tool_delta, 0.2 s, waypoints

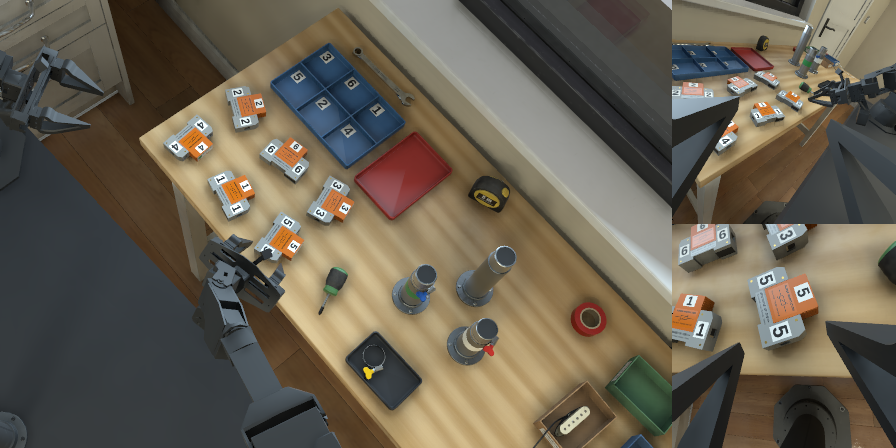R 9 1285 438, 35 74 57, 80 8 -59, 62. L -285 1137 636, 95 25 -21, -18 -12 -98, 66. Camera 1352, 10 93 37, 99 -11 0

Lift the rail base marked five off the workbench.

R496500511496501489501 L500500500
